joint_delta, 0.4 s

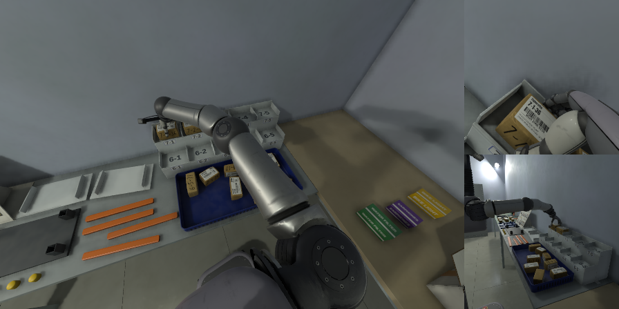R joints 98 6 58 39 -80 -44 50, 724 -30 200, 4 18 -98, 99 -16 1, 62, tips 13 2 105, 18 76 106, 4 76 105, -11 77 102. Torso joints 820. Base. Head -29 52. Camera 118 -37 685, 54 -30 -79, -49 -87 0

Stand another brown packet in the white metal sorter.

R528514501526506486501501t500500500i500501500m500501500r500501500
